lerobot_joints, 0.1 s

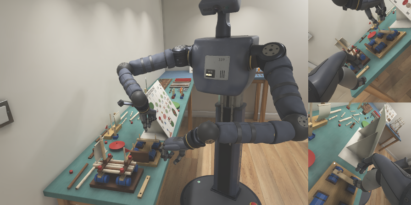R joints 75 52 -96 109 97 -106 -145, 357 -275 135, -2 3 -100, -91 -42 0, 22, tips 15 28 125, 24 65 125, 7 65 125, -10 40 66, -21 39 60. L joints 46 27 -59 90 84 -53 -42, 512 -17 123, 3 -27 -96, -14 95 -27, 24, tips 15 -27 124, 23 -66 125, 6 -67 126, -10 -40 67, -22 -39 60. Torso joints 728. Base. Camera 1087 398 620, -72 -60 -33, -62 78 -7
{"right_j1.pos": 74.9, "right_j2.pos": 51.8, "right_j3.pos": -96.4, "right_j4.pos": 109.3, "right_j5.pos": 97.4, "right_j6.pos": -106.0, "right_j7.pos": -144.8, "right_grip.pos": 23, "right_thumb_x.pos": 14.7, "right_thumb_y.pos": 28.2, "right_thumb_z.pos": 124.6, "right_index_x.pos": 23.6, "right_index_y.pos": 64.7, "right_index_z.pos": 125.3, "right_middle_x.pos": 6.8, "right_middle_y.pos": 64.9, "right_middle_z.pos": 125.1, "right_ring_x.pos": -9.7, "right_ring_y.pos": 40.2, "right_ring_z.pos": 66.2, "right_little_x.pos": -21.4, "right_little_y.pos": 38.7, "right_little_z.pos": 59.6, "left_j1.pos": 45.8, "left_j2.pos": 27.4, "left_j3.pos": -58.7, "left_j4.pos": 89.7, "left_j5.pos": 84.3, "left_j6.pos": -52.7, "left_j7.pos": -42.1, "left_grip.pos": 25, "left_thumb_x.pos": 15.2, "left_thumb_y.pos": -27.3, "left_thumb_z.pos": 124.3, "left_index_x.pos": 23.2, "left_index_y.pos": -66.1, "left_index_z.pos": 125.0, "left_middle_x.pos": 6.0, "left_middle_y.pos": -66.6, "left_middle_z.pos": 125.6, "left_ring_x.pos": -9.8, "left_ring_y.pos": -40.3, "left_ring_z.pos": 66.5, "left_little_x.pos": -21.6, "left_little_y.pos": -39.3, "left_little_z.pos": 59.6, "t1.pos": 728.0, "forward.pos": 0.0, "left.pos": 0.0, "turn_left.pos": 0.0}

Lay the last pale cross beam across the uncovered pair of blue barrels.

{"right_j1.pos": 74.9, "right_j2.pos": 51.8, "right_j3.pos": -96.4, "right_j4.pos": 109.3, "right_j5.pos": 97.4, "right_j6.pos": -105.9, "right_j7.pos": -144.9, "right_grip.pos": 22, "right_thumb_x.pos": 14.5, "right_thumb_y.pos": 28.3, "right_thumb_z.pos": 124.6, "right_index_x.pos": 23.5, "right_index_y.pos": 64.1, "right_index_z.pos": 125.2, "right_middle_x.pos": 6.7, "right_middle_y.pos": 64.1, "right_middle_z.pos": 125.0, "right_ring_x.pos": -9.8, "right_ring_y.pos": 40.4, "right_ring_z.pos": 65.7, "right_little_x.pos": -21.2, "right_little_y.pos": 38.7, "right_little_z.pos": 59.7, "left_j1.pos": 47.2, "left_j2.pos": 19.1, "left_j3.pos": -60.5, "left_j4.pos": 78.9, "left_j5.pos": 77.5, "left_j6.pos": -48.0, "left_j7.pos": -37.9, "left_grip.pos": 25, "left_thumb_x.pos": 15.3, "left_thumb_y.pos": -28.0, "left_thumb_z.pos": 123.6, "left_index_x.pos": 23.2, "left_index_y.pos": -66.2, "left_index_z.pos": 125.0, "left_middle_x.pos": 6.0, "left_middle_y.pos": -66.5, "left_middle_z.pos": 125.6, "left_ring_x.pos": -9.8, "left_ring_y.pos": -40.3, "left_ring_z.pos": 66.6, "left_little_x.pos": -21.5, "left_little_y.pos": -39.3, "left_little_z.pos": 59.7, "t1.pos": 728.0, "forward.pos": 0.0, "left.pos": 0.0, "turn_left.pos": 0.0}
